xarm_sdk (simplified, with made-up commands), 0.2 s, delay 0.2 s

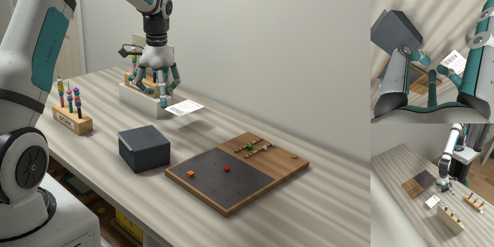R 606 252 165, 2 0 -100, 97 -25 2, 21, tips 0 -19 132, 112 -36 130, 11 15 132, -11 15 133, -113 -37 129. Base. Camera -111 -565 622, 64 62 -46, 71 -70 3
arm.set_servo_cartesian([606.3, 252.0, 164.7, 178.8, -0.4, 75.4])
arm.set_gripper_position(115)
arm.move_thumb(0.0, -18.6, 132.3)
arm.move_index(111.7, -36.4, 130.3)
arm.move_middle(10.9, 15.1, 132.2)
arm.move_ring(-10.7, 15.4, 132.5)
arm.move_little(-112.6, -36.6, 129.1)
base.move(0.0, 0.0, 0.0)

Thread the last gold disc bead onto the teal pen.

arm.set_servo_cartesian([661.9, 149.2, 145.6, 178.1, -0.5, 69.7])
arm.set_gripper_position(113)
arm.move_index(113.1, -36.4, 128.9)
arm.move_middle(10.8, 15.1, 132.2)
arm.move_ring(-10.7, 15.6, 132.5)
arm.move_little(-112.6, -36.5, 129.2)
